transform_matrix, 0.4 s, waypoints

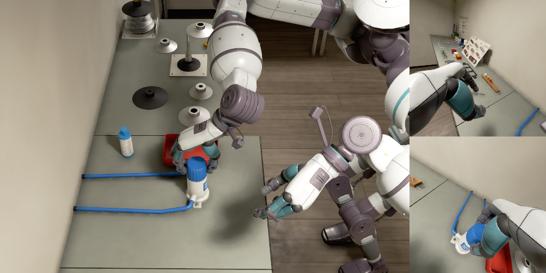R 755 179 118, 0 0 -100, 95 -32 0, 48, tips 20 22 153, 30 92 154, 5 90 155. L 645 425 248, 60 -33 -72, -49 -87 -1, 26, tips 22 -26 153, 22 -91 155, 8 -55 93. Camera 898 1057 1114, -13 -70 -70, -98 20 -1
right matrix: 0.322 0.947 -0.003 0.755 0.947 -0.322 -0.003 0.179 -0.004 -0.002 -1.000 0.118; gripper: 0.048; thumb: 0.020 0.022 0.153; index: 0.030 0.092 0.154; middle: 0.005 0.090 0.155
left matrix: 0.630 -0.488 0.604 0.645 -0.357 -0.873 -0.333 0.425 0.690 -0.006 -0.724 0.248; gripper: 0.026; thumb: 0.022 -0.026 0.153; index: 0.022 -0.091 0.155; middle: 0.008 -0.055 0.093

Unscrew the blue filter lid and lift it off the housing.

right matrix: -0.363 0.932 0.003 0.753 0.932 0.363 0.012 0.179 0.010 0.007 -1.000 0.119; gripper: 0.033; thumb: 0.022 0.052 0.146; index: 0.030 0.071 0.150; middle: 0.006 0.079 0.151
left matrix: 0.631 -0.487 0.604 0.645 -0.358 -0.873 -0.331 0.425 0.688 -0.008 -0.725 0.248; gripper: 0.027; middle: 0.009 -0.055 0.093
